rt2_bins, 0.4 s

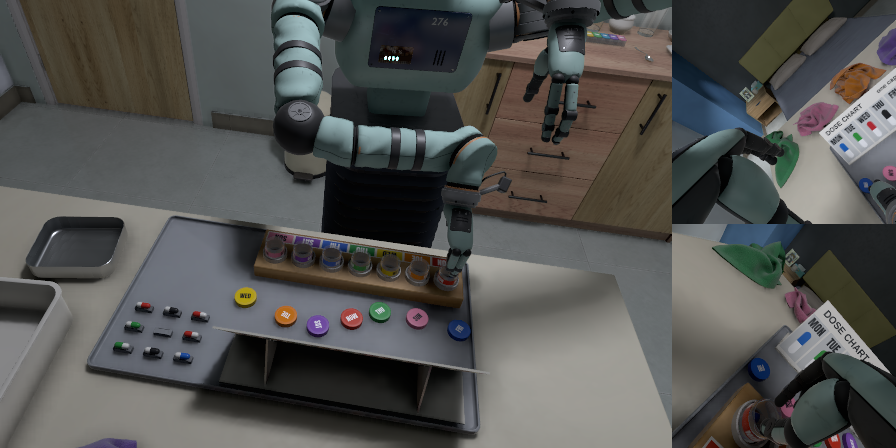R 486 61 83, 0 0 -100, 99 -15 0, 8, tips 12 25 105, 13 54 105, 5 37 62. L 474 108 391, 0 0 -100, -100 0 0, 81, tips 13 10 103, 18 -89 104, 3 -90 105. Base. Camera 1042 -196 721, -71 5 -70, 0 100 7

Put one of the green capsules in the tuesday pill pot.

0 135 97 144 128 128 128 217 128 126 128 128 130 128 128 128 128 128 128 128 128 128 128 0 128 128 128 128 128 128 128 128 128 128 128 128
